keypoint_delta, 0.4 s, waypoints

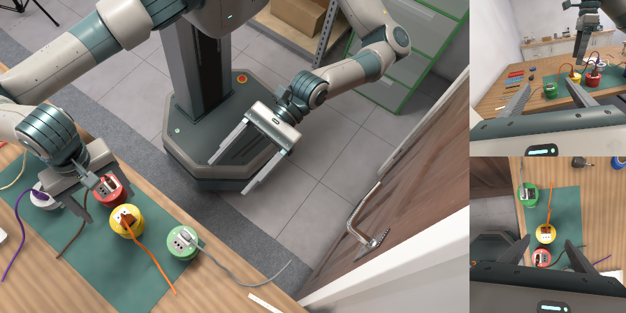R -275 780 260, 10 98 -14, -80 0 -60, 90. L -12 756 315, -68 25 -69, -72 0 70, 90. Camera 1719, 0 90 43, 100 0 0

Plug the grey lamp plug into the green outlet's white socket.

R497473499499501501499501501 L500500500500500500500500500
